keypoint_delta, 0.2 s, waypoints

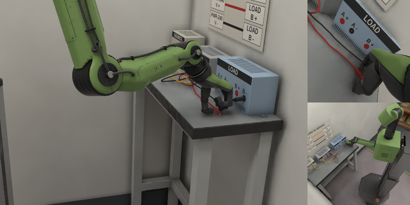R 204 458 1135, 10 99 -7, 89 -6 45, 9, tips 17 29 107, 18 65 108, 6 43 74, -10 40 66. Base. Camera 460, 1 36 93, 100 -4 0

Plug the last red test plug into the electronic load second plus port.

R496503506514497488504498488t500501500i500497500m500501500r500500500 B500500500
